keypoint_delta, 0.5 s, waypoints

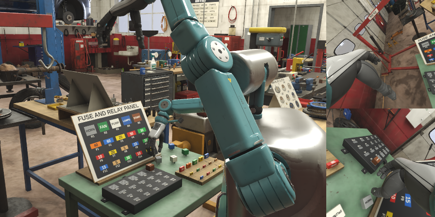R -25 555 1338, 0 100 -1, -57 -1 -82, 40, tips 15 19 124, 24 74 125, 7 74 125. L -118 31 882, -10 100 2, 98 10 -19, 96, tips 15 12 123, 21 -106 124, 4 -106 125. Base. Camera 639, 0 25 97, 100 -2 0

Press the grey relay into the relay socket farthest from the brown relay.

R511515541523499477473499527t500500500i500500500m500500500 B500500500
